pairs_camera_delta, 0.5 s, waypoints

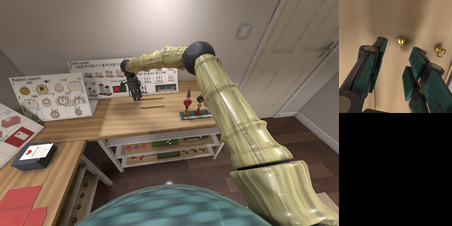R -237 -120 918, 8 71 70, 9 -71 70, 34. Base. Head -7 45. Camera 651, 0 -71 -71

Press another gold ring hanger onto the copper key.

position x=+12 y=+36 z=+43 rotation rx=-0.4 ry=-2.2 rz=-2.1 | base forward=+0 left=+0 turn_left=+0.0
